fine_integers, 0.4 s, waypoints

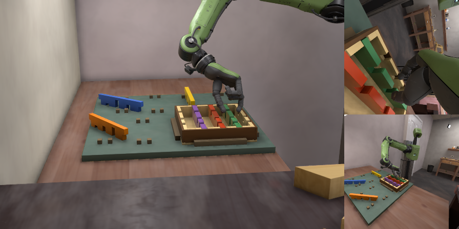R 434 -405 85, 51 32 -80, -52 85 1, 16, tips 19 27 125, 21 72 126, 6 43 74, -10 41 66. Base. Camera 1693 14 483, -86 -42 -30, -43 90 -1
43361,-40450,8527,-6735,24167,2390,1594,1867,2683,12469,2053,7207,12554,640,4346,7392,-1009,4058,6571,0,0,0

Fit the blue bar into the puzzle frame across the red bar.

43282,-40466,9634,-6754,24103,2668,1497,1533,2602,12476,1537,6749,12571,603,4357,7315,-1008,4057,6580,-1,0,0
